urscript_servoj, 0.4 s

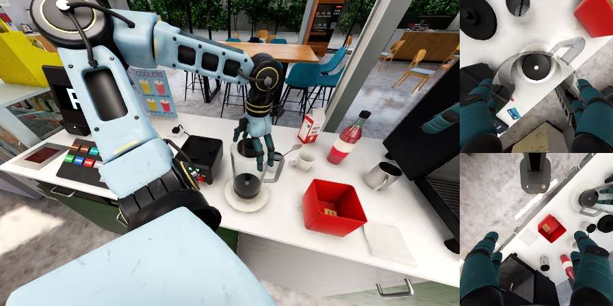R joints 148 0 -114 57 150 -106 -37, 412 13 464, 0 0 -100, 0 100 0, 112, tips 19 -66 131, 19 66 131, -19 66 131, -19 -66 131. L joints 13 130 -4 130 -53 75 -65, 333 333 243, -1 1 -100, -5 -100 -1, 112, tips 19 67 129, 19 -70 128, -19 -71 128, -19 68 129. Torso joints 845. Camera 96 73 569, 37 61 -70, 85 -52 0
servoj([2.5795, -0.0024, -1.9906, 0.9963, 2.6110, -1.8499, -0.6455]) # right
rq_move(0) # right
set_thumb([0.019, -0.066, 0.131]) # right
set_index([0.019, 0.066, 0.131]) # right
set_middle([-0.019, 0.066, 0.131]) # right
set_ring([-0.019, -0.066, 0.131]) # right
servoj([0.2326, 2.2640, -0.0776, 2.2605, -0.9189, 1.3117, -1.1350]) # left
rq_move(0) # left
set_thumb([0.019, 0.067, 0.129]) # left
set_index([0.019, -0.070, 0.128]) # left
set_middle([-0.019, -0.071, 0.128]) # left
set_ring([-0.019, 0.068, 0.129]) # left
set_torso([0.845])

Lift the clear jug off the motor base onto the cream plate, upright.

servoj([2.5798, -0.0010, -1.9906, 0.9992, 2.6111, -1.8487, -0.6448]) # right
servoj([0.2349, 2.2570, -0.0886, 2.2688, -0.9292, 1.2963, -1.1310]) # left
rq_move(11) # left
set_thumb([0.018, 0.038, 0.134]) # left
set_index([0.020, -0.019, 0.133]) # left
set_middle([-0.018, -0.024, 0.134]) # left
set_ring([-0.019, 0.019, 0.134]) # left
